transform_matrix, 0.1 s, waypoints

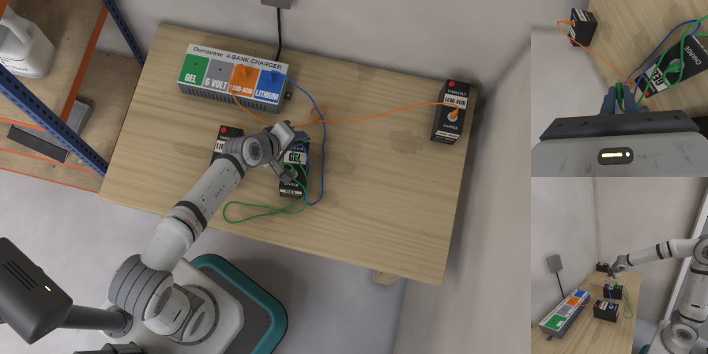R 579 5 202, 66 -21 -72, -71 14 -70, 14. Base. Camera 188 -281 1538, 19 21 -96, 61 -79 -6
matrix: -0.246 -0.706 0.664 0.579 -0.967 0.136 -0.214 0.005 0.061 -0.695 -0.716 0.202; gripper: 0.014
base: 0.000 0.000 0.000

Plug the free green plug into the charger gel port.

matrix: -0.194 -0.693 0.695 0.589 -0.970 0.243 -0.028 0.077 -0.149 -0.679 -0.719 0.204; gripper: 0.000
base: 0.000 0.000 -0.001
